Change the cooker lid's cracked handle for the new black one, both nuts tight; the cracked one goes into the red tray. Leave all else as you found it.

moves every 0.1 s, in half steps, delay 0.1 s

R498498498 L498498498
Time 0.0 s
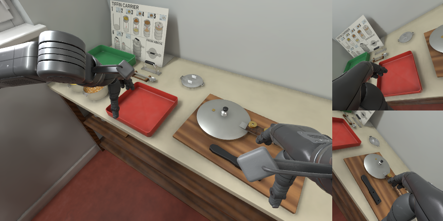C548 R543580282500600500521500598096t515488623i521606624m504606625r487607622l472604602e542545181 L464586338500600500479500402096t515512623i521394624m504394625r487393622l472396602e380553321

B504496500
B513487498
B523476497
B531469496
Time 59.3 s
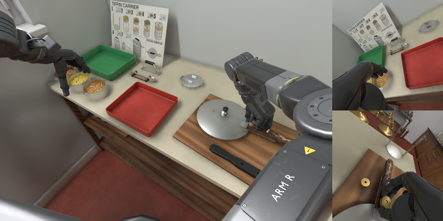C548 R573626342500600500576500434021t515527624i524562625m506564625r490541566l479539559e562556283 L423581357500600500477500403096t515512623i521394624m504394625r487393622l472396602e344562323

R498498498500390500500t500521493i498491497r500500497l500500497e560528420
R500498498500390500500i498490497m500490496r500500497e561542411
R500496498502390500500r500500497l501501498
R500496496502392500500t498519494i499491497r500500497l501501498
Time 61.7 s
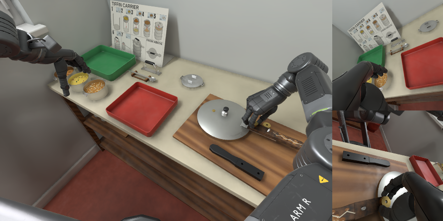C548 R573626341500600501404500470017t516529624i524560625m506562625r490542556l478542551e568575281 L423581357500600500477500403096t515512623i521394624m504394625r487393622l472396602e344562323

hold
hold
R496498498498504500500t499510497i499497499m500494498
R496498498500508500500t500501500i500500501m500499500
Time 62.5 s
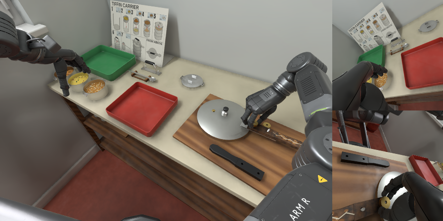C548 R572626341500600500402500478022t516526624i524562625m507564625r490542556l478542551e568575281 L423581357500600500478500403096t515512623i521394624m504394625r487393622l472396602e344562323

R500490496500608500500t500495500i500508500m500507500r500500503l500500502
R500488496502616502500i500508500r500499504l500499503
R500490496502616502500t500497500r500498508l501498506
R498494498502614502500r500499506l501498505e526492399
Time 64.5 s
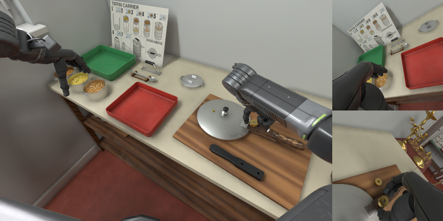C548 R572625341500600501598500480035t516521624i523572625m507571625r490540566l478540559e574566269 L423581357500600500477500403096t515512623i521394624m504394625r487393622l472396602e345562323

R498502498498614500500e441476576
R498502498498614500500e443488570
R498504498500616500500e450508561
R500504498500600500500e459514550
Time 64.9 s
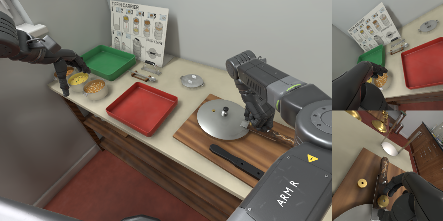C548 R572626341500600500554500416035t516521624i523572625m507571625r490540566l478540559e563563285 L423581357500600500477500403096t515512623i521394624m504394625r487393622l472396602e344562323

R500500498500560500500
R500498498
hold
hold
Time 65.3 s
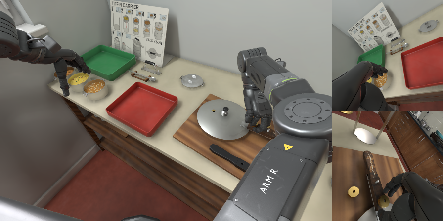C548 R572626341500600500520500402035t516521624i523572625m507571625r490540566l478540559e558565291 L423581357500600500477500403096t515512623i521394624m504394625r487393622l472396602e344562323

R500498498500500500500
hold
Rt499504500i500496500m500496500
R500498500500494500500t499506500i500495500m500495500
R502498500500492500500i500495500m500495500
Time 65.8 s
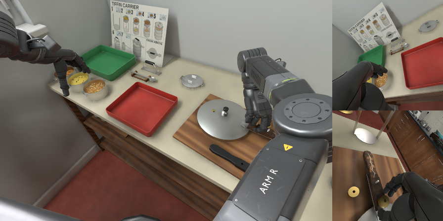C548 R572626341500600500520500402034t515522625i523571625m507571625r490540566l478540559e558565291 L423581357500600500477500403096t515512623i521394624m504394625r487393622l472396602e344562323

R502498500500490500500t500505500i500495500m500495500
R504498500500490500500t501503499i500498499m500498499
R502498500500490500500t501510497i500495498m499495498r500500498l501500499
R500498498500490500500t502517495i499493498m499493497r500500497l501500497
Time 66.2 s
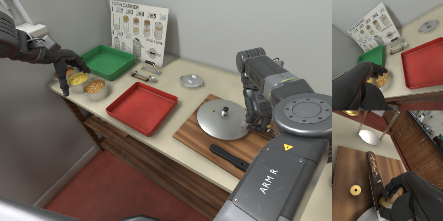C548 R573626342500600500526500403022t515528624i523565625m507565625r490540566l478540559e558564291 L423581357500600500477500403096t515512623i521394624m504394625r487393622l472396602e344562323

R500496498500490500500t502520494i499491498m499491497
R500496496502478500500r500500497
R500496496502444500500t501519494i499491498m500491497r500500497l500500498
R500496496500410500500t501518494l500500498e526468461
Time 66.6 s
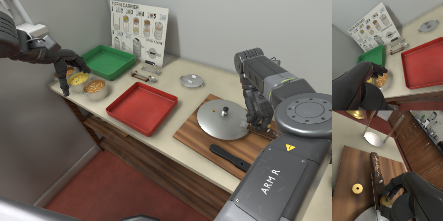C548 R573626342500600500535500406018t516530624i524563625m505564624r490540563l479540556e558564290 L423581357500600500477500403096t515512623i521394624m504394625r487393622l472396602e344562323

R500496498500392500500t500512497i499495499m501495499r500500497l500501498
R500498498500390500500t500511497l500501498
R500498498500390500500t499511497m500496498r500501497l500501498e541478430
R500498496500390500500t499509498i499497499l500501498e549502423
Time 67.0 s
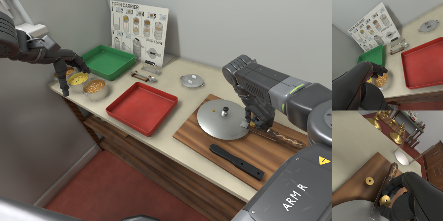C548 R573626342500600500587500450019t515529624i524563625m506564625r490540560l479540554e565558280 L423581357500600500477500403096t515512623i521394624m504394625r487393622l472396602e344562323

R498498496500390500500t499507498i500498499m500498499r500501498l500501498e556526412
R500498498500392500500t499506498r500501499
R500498498500392500500
R500498498500390502500t499509498i499496499m500496499r500502499
